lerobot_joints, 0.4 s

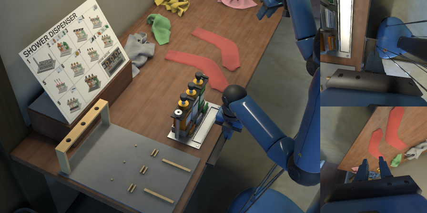R joints 39 -5 142 0 -112 0, 347 -435 1121, 33 -28 -90, 64 77 0, 32. L joints -36 -13 107 7 -89 126, 303 22 882, 0 -15 -99, -100 0 1, 2. Torso joints 815. Base. Camera 137 928 1910, 31 -63 -71, -89 -45 1
{"right_j1.pos": 39.4, "right_j2.pos": -4.6, "right_j3.pos": 141.9, "right_j4.pos": -0.2, "right_j5.pos": -111.8, "right_j6.pos": 0.0, "right_grip.pos": 34, "left_j1.pos": -35.7, "left_j2.pos": -12.8, "left_j3.pos": 106.8, "left_j4.pos": 7.1, "left_j5.pos": -89.2, "left_j6.pos": 126.1, "left_grip.pos": 2, "t1.pos": 815.0, "forward.pos": 0.0, "left.pos": 0.0, "turn_left.pos": 0.0}

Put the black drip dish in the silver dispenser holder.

{"right_j1.pos": 39.4, "right_j2.pos": -4.7, "right_j3.pos": 141.9, "right_j4.pos": -0.2, "right_j5.pos": -111.8, "right_j6.pos": 0.0, "right_grip.pos": 34, "left_j1.pos": -41.8, "left_j2.pos": 2.6, "left_j3.pos": 87.7, "left_j4.pos": 6.9, "left_j5.pos": -84.7, "left_j6.pos": 131.5, "left_grip.pos": 0, "t1.pos": 815.1, "forward.pos": 0.1, "left.pos": -0.2, "turn_left.pos": 0.0}
